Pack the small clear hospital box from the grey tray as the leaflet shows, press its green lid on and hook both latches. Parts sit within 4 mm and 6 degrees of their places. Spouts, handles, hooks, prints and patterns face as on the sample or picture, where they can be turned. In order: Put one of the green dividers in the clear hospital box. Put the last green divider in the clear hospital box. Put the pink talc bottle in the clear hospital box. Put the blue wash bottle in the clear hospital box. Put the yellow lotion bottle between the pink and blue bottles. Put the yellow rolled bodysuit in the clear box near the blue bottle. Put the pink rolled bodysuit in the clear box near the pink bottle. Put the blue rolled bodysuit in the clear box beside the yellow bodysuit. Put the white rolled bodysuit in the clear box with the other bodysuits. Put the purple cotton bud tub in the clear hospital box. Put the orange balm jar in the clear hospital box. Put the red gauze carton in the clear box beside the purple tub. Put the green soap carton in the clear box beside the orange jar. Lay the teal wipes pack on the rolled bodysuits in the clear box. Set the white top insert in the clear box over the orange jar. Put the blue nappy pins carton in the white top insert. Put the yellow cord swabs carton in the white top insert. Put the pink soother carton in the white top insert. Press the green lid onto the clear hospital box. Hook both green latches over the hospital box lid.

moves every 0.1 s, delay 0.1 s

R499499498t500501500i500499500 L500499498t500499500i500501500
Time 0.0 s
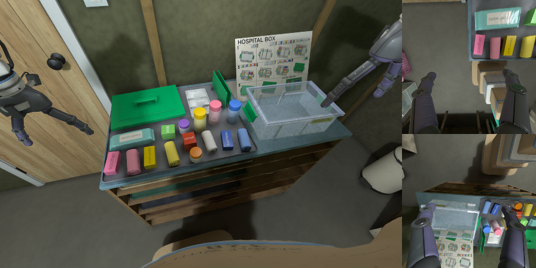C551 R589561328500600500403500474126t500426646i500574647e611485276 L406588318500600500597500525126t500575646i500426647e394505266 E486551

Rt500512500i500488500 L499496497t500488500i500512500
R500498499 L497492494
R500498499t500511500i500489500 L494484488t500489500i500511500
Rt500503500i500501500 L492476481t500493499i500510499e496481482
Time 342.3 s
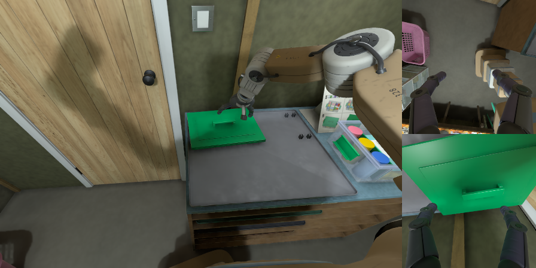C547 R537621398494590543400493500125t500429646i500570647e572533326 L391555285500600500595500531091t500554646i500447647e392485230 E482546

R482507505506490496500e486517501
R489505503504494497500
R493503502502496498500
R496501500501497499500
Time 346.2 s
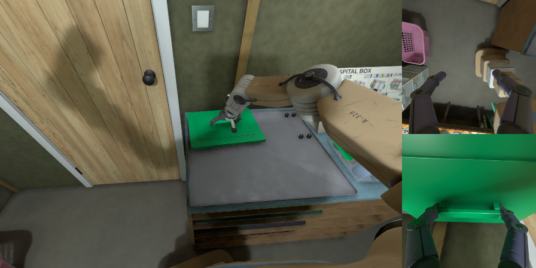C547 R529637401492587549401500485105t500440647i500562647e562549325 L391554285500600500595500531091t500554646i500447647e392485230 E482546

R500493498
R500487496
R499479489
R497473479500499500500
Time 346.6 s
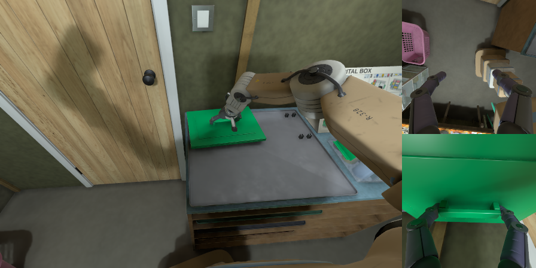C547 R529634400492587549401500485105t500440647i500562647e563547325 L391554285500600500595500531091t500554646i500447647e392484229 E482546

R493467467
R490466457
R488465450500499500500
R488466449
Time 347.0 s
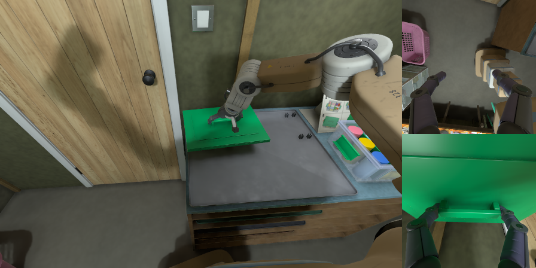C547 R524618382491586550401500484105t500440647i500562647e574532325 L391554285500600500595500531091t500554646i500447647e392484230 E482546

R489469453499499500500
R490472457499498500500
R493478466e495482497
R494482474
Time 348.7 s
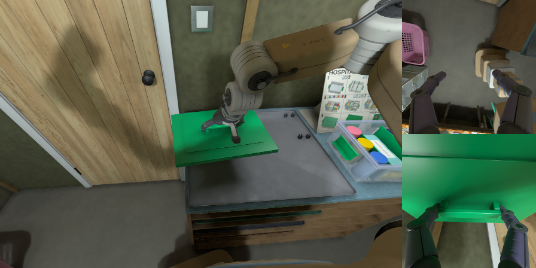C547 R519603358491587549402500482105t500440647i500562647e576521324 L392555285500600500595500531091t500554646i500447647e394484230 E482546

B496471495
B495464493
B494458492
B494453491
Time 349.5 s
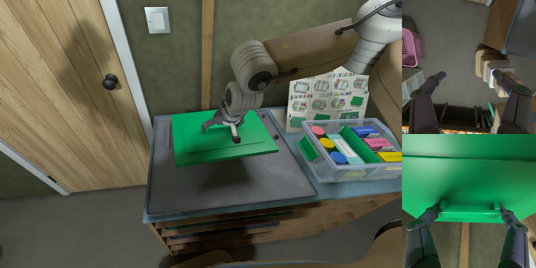C547 R519604358491587549402500482105t500440647i500562647e574521323 L391554285500600500595500531091t500554646i500447647e392484230 E482546

B491435487
B491434487
B490431487
B490431487
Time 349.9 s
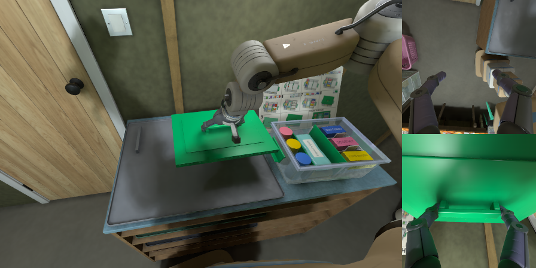C547 R519603358491587549402500482105t500440647i500562647e578521324 L391554285500600500595500531091t500554646i500447647e396485231 E482546

B491432486
B491434486
R500498499 B491434487
B491434488
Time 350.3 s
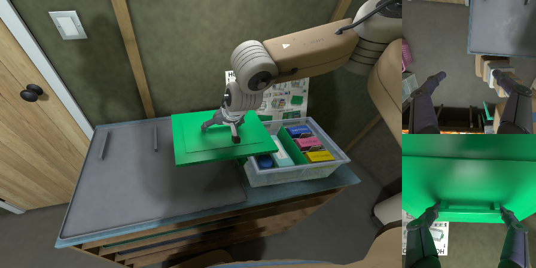C547 R519604358490587549402500482105t500440647i500562647e578521324 L391554285500600500595500531091t500554646i500447647e396485231 E482546

B491438488
B492442488
B493446489
B493450490
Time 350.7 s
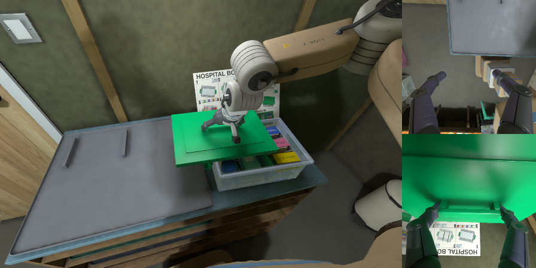C547 R519604358490587549402499482105t500440647i500562647e576521324 L391554285500600500595500531091t500554646i500447647e394485231 E482546

B494456492
B495462493
B496466493
B496473494
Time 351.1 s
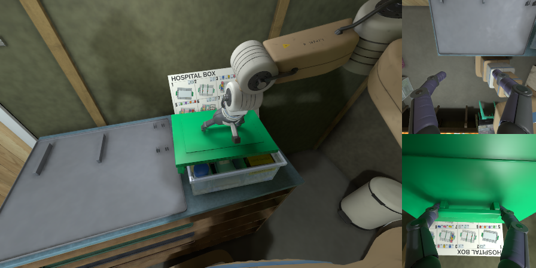C547 R519604358490587549402499482105t500440647i500562647e573521323 L391554285500600500595500531091t500554646i500447647e391485230 E482546

B497479496
B498486498
B499492499
hold
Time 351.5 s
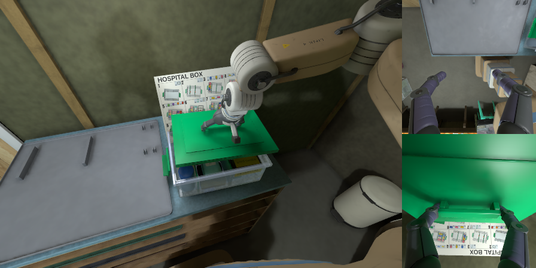C547 R518604358490587549402499482105t500440647i500562647e573521323 L391554285500600500595500531091t500554646i500447647e391485230 E482546

hold
hold
hold
hold
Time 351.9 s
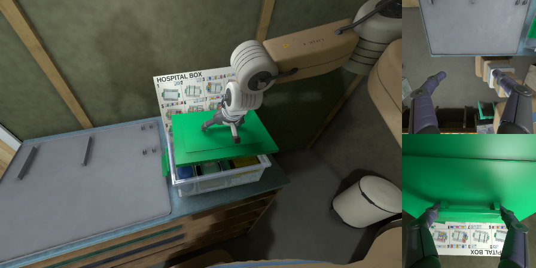C547 R519604358491587549402500482105t500440647i500562647e574521324 L391555285500600500595500531091t500554646i500447647e392485230 E482546

R499500494
R495502488500499500500
R491504481500497500500
R490505477500497500500e483494499
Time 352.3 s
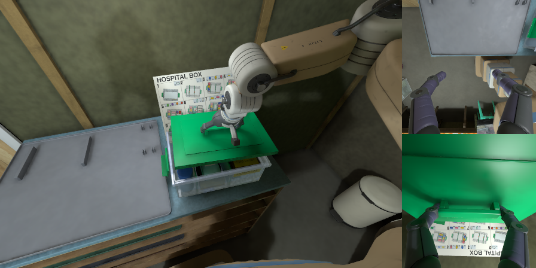C547 R517605355490587549402500480105t500440647i500562647e571521324 L391554285500600500595500531091t500554646i500447647e392485230 E482546

R492504480500498500500e483492498
R495502486e489497499
R498501492500499500500
R499500496
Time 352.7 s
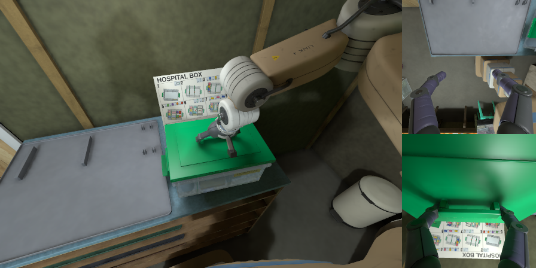C547 R514607348489587549403500478105t500440647i500562647e566519323 L391555285500600500595500531091t500554646i500447647e392485230 E482546

hold
R501498498
hold
hold
hold
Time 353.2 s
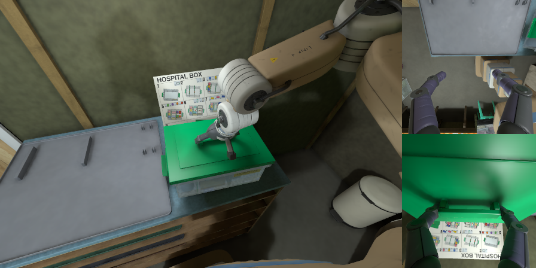C547 R514607347488587549403500477105t500440647i500562647e566519323 L391555285500600500595500531091t500554646i500447647e392485230 E482546

Rt500528500i500453497
hold
R501499500
hold
R501498499
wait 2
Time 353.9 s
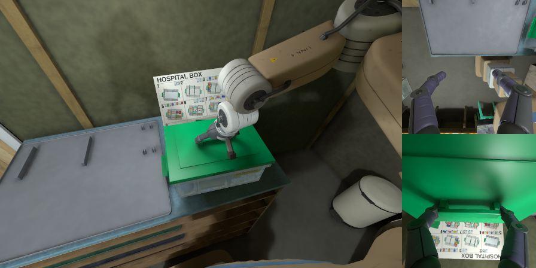C547 R514607348488587549403500477105t500440647i500562647e566519323 L391555285500600500595500531091t500554646i500447647e392485230 E482546

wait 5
R502503498
R503507498501499501500
R503508498
R502507499
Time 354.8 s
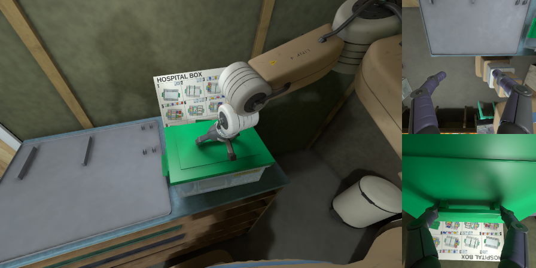C547 R514609348488586549403500477105t500440647i500562647e566521324 L391555285500600500595500531091t500554646i500447647e392485230 E482546

R501505499
R501503499
hold
hold
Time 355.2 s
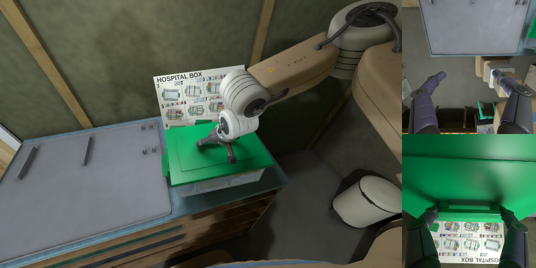C547 R514612348487586549403499477105t500440647i500562647e566523324 L391555285500600500595500531091t500554646i500447647e392485230 E482546

R501502498
R501505498
R502508498
R502510498
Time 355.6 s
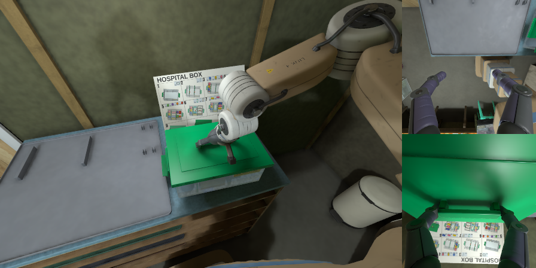C547 R514613348487586550403499476105t500439646i500562647e566524325 L391555285500600500595500531091t500554646i500447647e392485230 E482546

R502512499
R502512498
hold
hold
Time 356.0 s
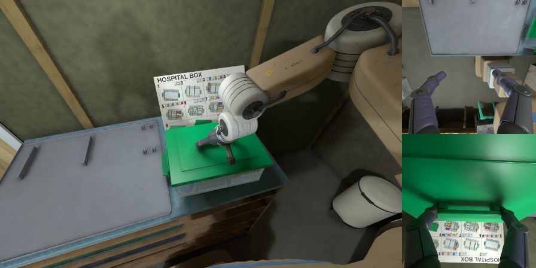C546 R514613349487585551403499476105t500439646i500561647e566524326 L391555286500600500595500531091t500554646i500447647e392485232 E482546

R502508498
R502504499
R502500499
R501497498
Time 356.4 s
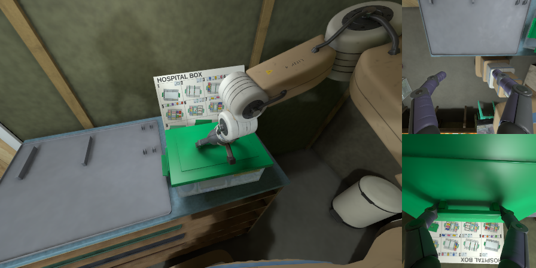C546 R514613348487586550403499476105t500439646i500561647e566524325 L391555286500600500595500531091t500554646i500447647e392485231 E482546

R501496498
R501495499
hold
hold
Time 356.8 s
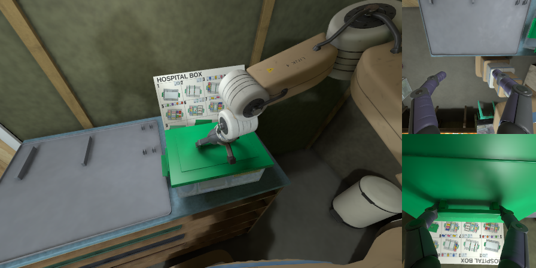C547 R514612347487586549403499476105t500439646i500561647e566523324 L391554285500600500595500531091t500554646i500447647e392484230 E482546

hold
R501496499t500522501i500466500
Rt500507501i500488501
Rt500499500i500501500
Rt500497500i500503500
Rt500495500i500504501
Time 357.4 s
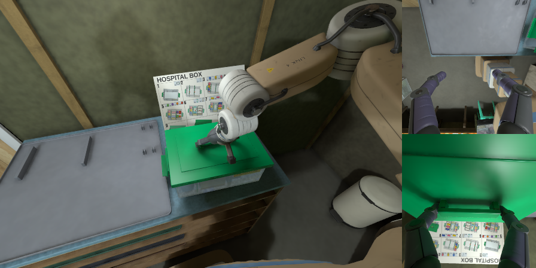C547 R514612348487586549403499476110t500437646i500564647e566523324 L391554285500600500595500531091t500554646i500447647e392485230 E482546

R501499498t500493500i500506500
Rt500495500i500504500
Rt500498500i500501499
hold
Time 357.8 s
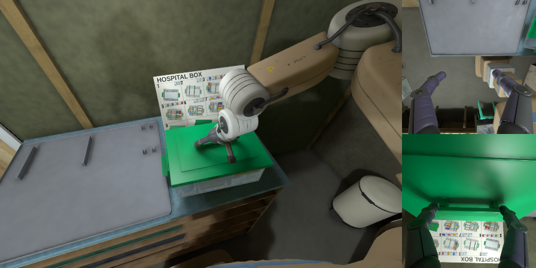C547 R514612348487586549403499476120t500431646i500568647e566523324 L391555285500600500595500531091t500554646i500447647e392485230 E482546

hold
R501496499 L503500501501496500500e502499503
R501492499 L505502503501490499500e503499503
R501487499 L509504506502481497500e498504505
R501482499 L512507510503473496500e492509507
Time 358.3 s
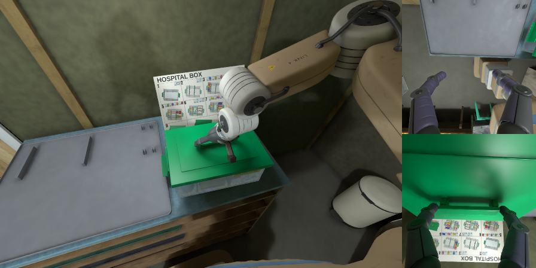C547 R514610348487586549403499476120t500431646i500568646e567521324 L393555287501600501591499542091t500554646i500447647e392485230 E482546

R503478500500502502500 L515510514503465494500e489513510
R507477501500504504500t500507500i500493500 L518512516502459492500e488516511
R512481503499507507500t500513500i500487500 L519512517502457491500e488517511
R517485505498510511500t500512500i500488500 L519512518501456491500
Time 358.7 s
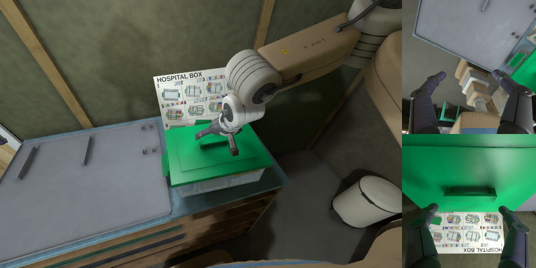C547 R515602348486586550402496479117t500432646i500566646e570517323 L398560293508600506563491577091t500554646i500447647e388489233 E482546

R522490507497513515500t500508500i500495500e542502494 L518512517500458490500
R527494510497516518500t500499501i500496501e551509491 L519512517499458489500
R530496511496519521500t500504502i500483501 L519512517498457488500
R533498511494520523500t500499500i500498500 L519512517497458487500
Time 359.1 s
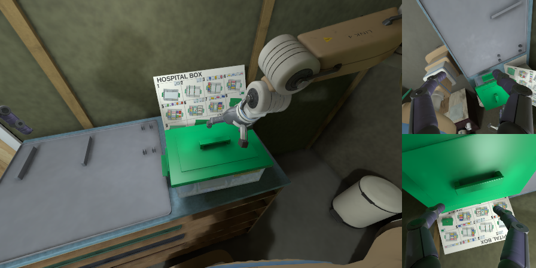C547 R525597352476583550404471503095t500443647i500555647e595520318 L407566302517597514492487599091t500554646i500447647e382498238 E482546

R534498512493520524500t500502499 L518512517496458486500
R533498512492519523500 L518512516496459486500
R534497513491519523500t500501499 L518513517495458485500
R534497513490519524500 L517513517493459484500e497517511
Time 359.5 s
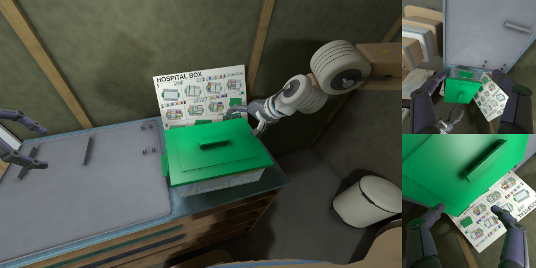C547 R537597357464579549422446530091t500445646i500552647e613528309 L414571309525595521440498580091t500554646i500447647e380505242 E482546

R534498512489518524500 L517513517492460483500e498517511
R533497512488518524500 L518512517492460482500e497520511
R532497512487517523500 L517512517491461482500e497521511
R532497512486516523500 L516513516490461481500e499521512
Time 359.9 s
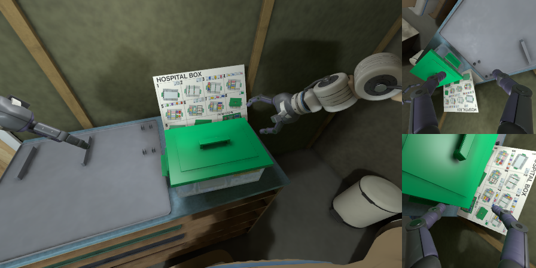C547 R552596363451572548458431559091t500446646i500553647e628536294 L422577318533590528408524530091t500554646i500447647e378513247 E482546

R532499511485515522500 L516513516490462480500
R531501511485514522500 L517512517489463480500
R528505510485513521500 L517513517487463479500
R523510509487511519500 L517512517487465478500
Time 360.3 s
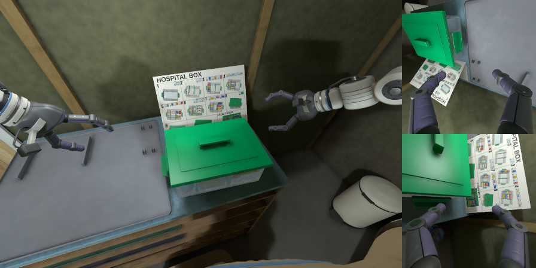C547 R566596369438564546497440580091t500446646i500553647e633540287 L430583326541585535419551471091t500554646i500447647e378522252 E482546

R518516507489508516500 L516512517486465477500
R513521504491506514500 L516513516485465477500
R507526502494504511500 L517514516485467477500e506523510
R504530501496502509500 L517515516485468476500
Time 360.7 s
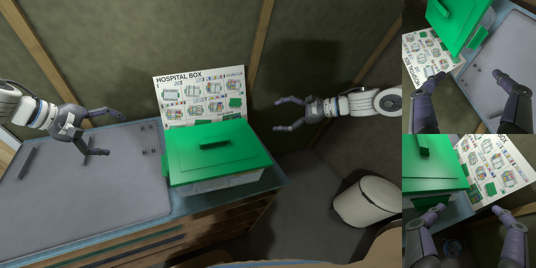C547 R574605373428554543523460589091t500446646i500554647e631543289 L439590335549577541474558423091t500554646i500447647e380535257 E482546

R501532499498501508500 L516519516484469474500
R499533498499501507500 L516526516483471473500
R498532498499500507500 L514534513486476474500
R498530499499500507500 L511540509490483478500
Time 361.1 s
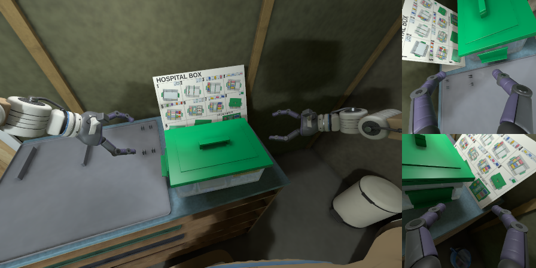C547 R575620373422547542528467590091t500446646i500554647e625552296 L446601344557567547531535412091t500554646i500446647e383551260 E482546

R497526498500500506500 L506545504496490483500
R495521497500500504500 L503547501501496487500
R489515495500501503500 L501546499503499489500e513532497
R485510495 L501543498503500491500
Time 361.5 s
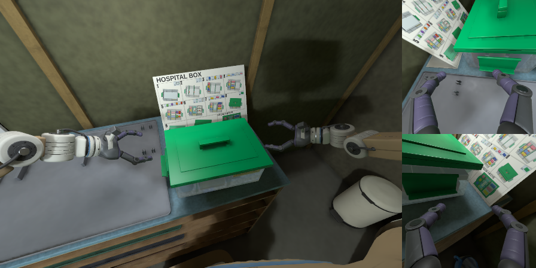C547 R573631373419541541530470591091t500446646i500554647e620563298 L449621346566555551549519415091t500554646i500446647e388568258 E482546

R483506495 L506534499502500494500
R482504495500500500500e494502507 L513526501502500496500
R485502496 L519515503501500498500
R487501496 L522508504
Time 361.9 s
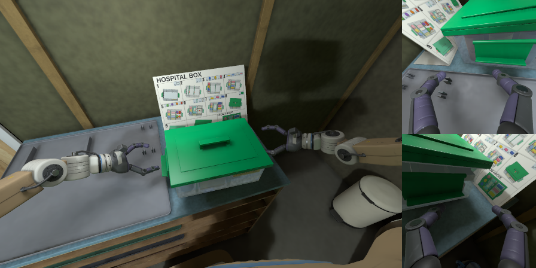C547 R566635371418541541531471590091t500446646i500554647e618564300 L454635347571547552550517415091t500554646i500446647e396576259 E482546

R491500496 L519504503
R494499497 L513502501
R496499498 L507500500
L503499500
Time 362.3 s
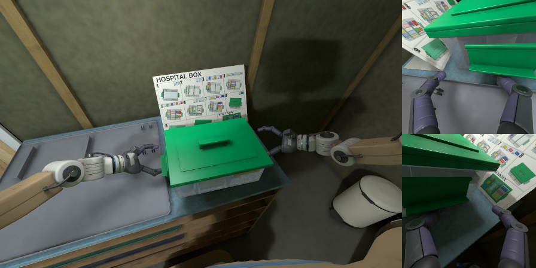C547 R563635370418541541531471590091t500446646i500554647e618563300 L461637349571547552550517415091t500554646i500446647e400577261 E482546

L501499499
hold
hold
hold
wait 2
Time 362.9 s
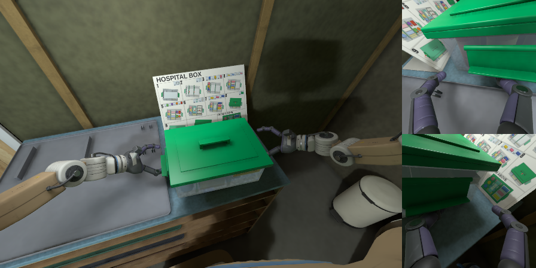C547 R563635370418541541531471590091t500446646i500554647e618563300 L462637349571548552551517415091t500554646i500446647e401577262 E482546

R498497498 L500497498
R497497498
hold
hold
R500494499 L498494499501500499500
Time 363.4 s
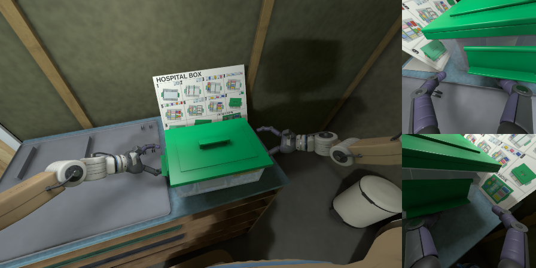C547 R562635370418541541531471590091t500446646i500554647e618563300 L462637349571548552551517415091t500554646i500446647e400577261 E482546

R501490499 L497490498
R506487500500499500500 L492488496
R510485502 L488486496
R512484502 L486485495
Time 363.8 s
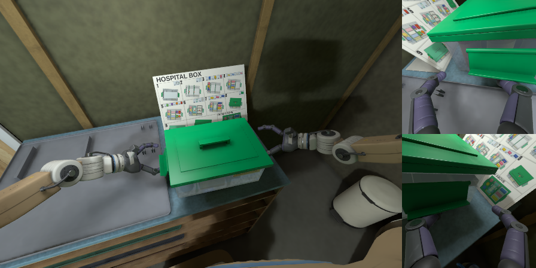C547 R564632370418541541530471591091t500446646i500554647e620560299 L459633348571547552551518416091t500554646i500446647e396576259 E482546

R513482502 L486482495
R510479501 L489479496
R506476500 L492478497t500501500
R502476500 L497477498
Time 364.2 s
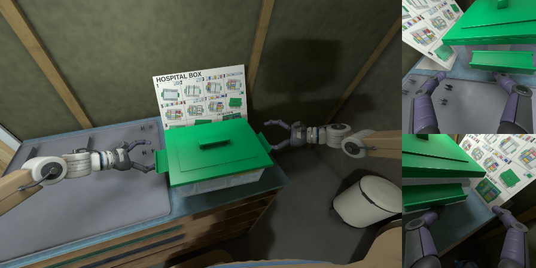C547 R569626372418541541530470591091t500446646i500554647e622557298 L454627347571547553551518416091t500554646i500446647e392573257 E482546

R498477499 L500477499e494487502
R493479497t500500501 L506479500
R488481496 L511482501
R486487495 L513488502
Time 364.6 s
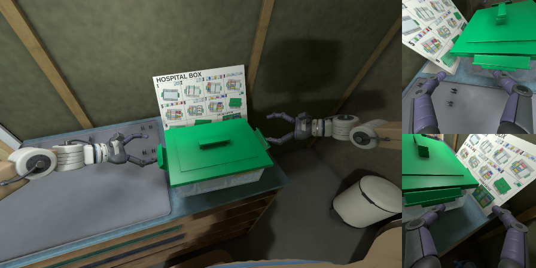C547 R568616372418541541531471591091t500445646i500554647e627550295 L455618347571547552551518416092t500555646i500446647e389568258 E482546

R486492495 L512492502
R488495496 L511495501
R487495497 L512496501
R487495498t500497499 L512496502
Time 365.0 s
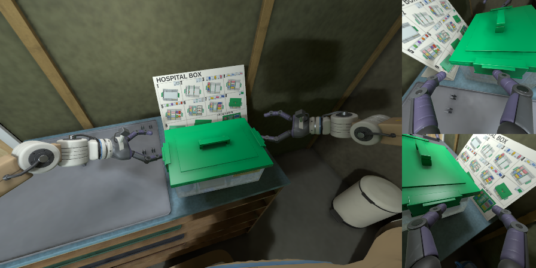C547 R564614370419542540530470591088t500448647i500554647e627548294 L459616348571548552550518415091t500554646i500446647e390568260 E482546

R488496498t500496499 L511496502t500501501
Rt500494499
Rt500493500
Rt500491500 Lt500502501
